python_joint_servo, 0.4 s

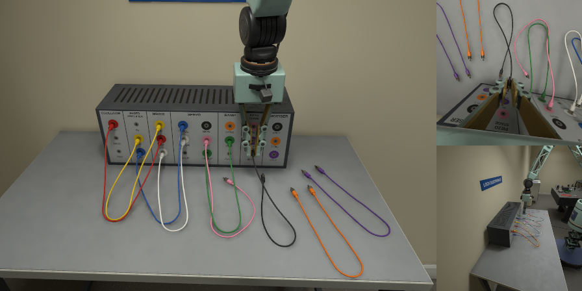R joints -14 43 111 -3 24 14, 744 176 120, 5 -1 -100, -5 100 -1, 12. Torso joints 236. Base. Camera -8 254 619, 84 2 -55, 3 -100 0
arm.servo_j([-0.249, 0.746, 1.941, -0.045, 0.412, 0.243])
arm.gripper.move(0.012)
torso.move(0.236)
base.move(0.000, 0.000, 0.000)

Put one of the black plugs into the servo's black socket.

arm.servo_j([-0.351, 0.728, 1.839, -0.024, 0.537, 0.358])
arm.gripper.move(0.000)
